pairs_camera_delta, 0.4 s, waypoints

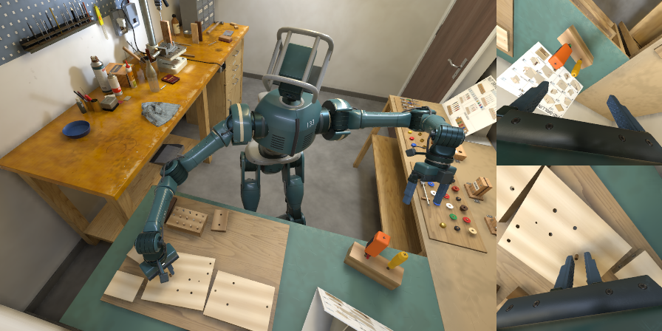R -286 386 864, 5 75 66, -71 50 -50, 20. L 560 110 781, -10 93 35, 97 3 22, 110. Base. Camera 978, 5 -67 -74

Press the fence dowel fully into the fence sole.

R: position x=-6 y=+16 z=+8 rotation rx=+5.1 ry=-4.0 rz=+4.0 grip=-1 | L: position x=+0 y=+0 z=+0 | base forward=+0 left=+0 turn_left=+0.0
